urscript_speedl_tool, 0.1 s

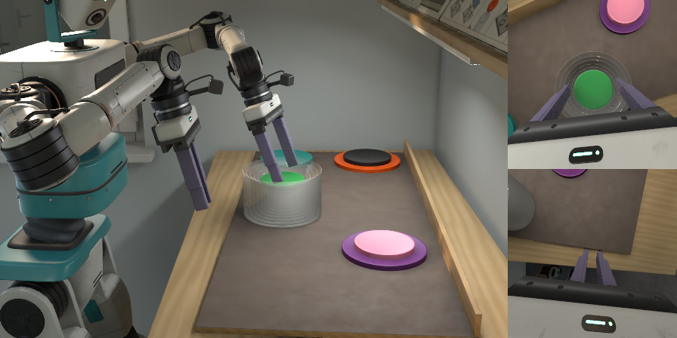R -105 432 1116, 25 97 -3, -10 0 -100, 20. L 60 479 1427, 33 94 -11, -33 0 -95, 112. Base. Camera 603, -1 32 95, 100 2 0

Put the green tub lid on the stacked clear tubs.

speedl(in_tool([0.000, 0.000, 0.000, 0.00, 0.00, 0.00]), a=5) # right
rq_move(214) # right
speedl(in_tool([0.000, 0.000, 0.000, 0.00, 0.00, 0.00]), a=5) # left
rq_move(21) # left
set_base([0.000, 0.000, 0.00])
